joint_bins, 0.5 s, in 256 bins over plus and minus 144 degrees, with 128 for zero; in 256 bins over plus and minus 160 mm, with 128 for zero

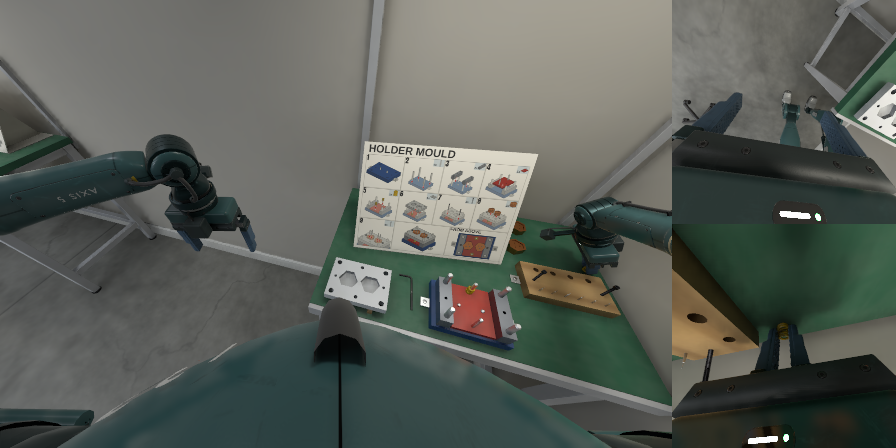R joints 74 55 -114 39 79 -61 -77, 443 -691 20, -13 -51 -85, 96 -26 1, 15. L joints 80 60 -85 117 -96 89 -123, 400 248 161, 0 0 -100, 0 -100 0, 110. Torso joints 427. Base. Camera 108 1 554, 67 1 -74, 1 -100 0

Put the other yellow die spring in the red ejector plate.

133 133 127 139 124 124 133 0 128 128 128 128 128 128 128 255 128 128 128 128
